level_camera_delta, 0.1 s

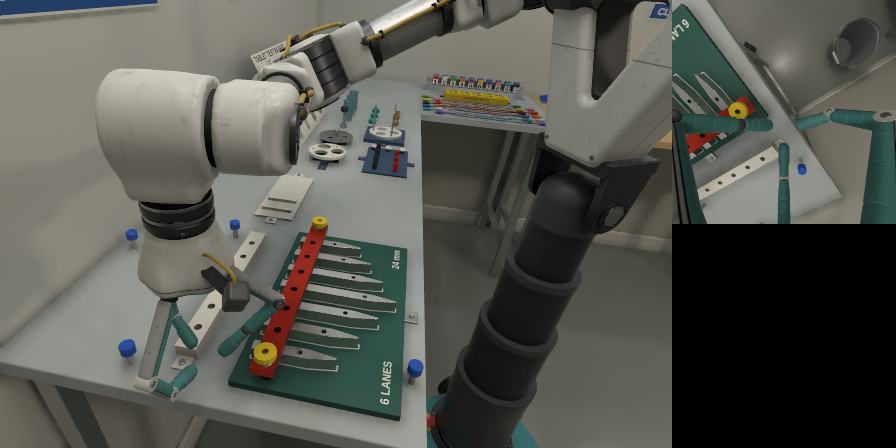R -127 394 289, -1 100 -1, -96 -1 -28, 33, tips 0 -23 167, 20 12 167, -20 12 167. Base. Camera 473, 4 54 84, 100 -7 0

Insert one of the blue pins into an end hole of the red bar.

R539484507500491500494t500504498i497498499m504498498
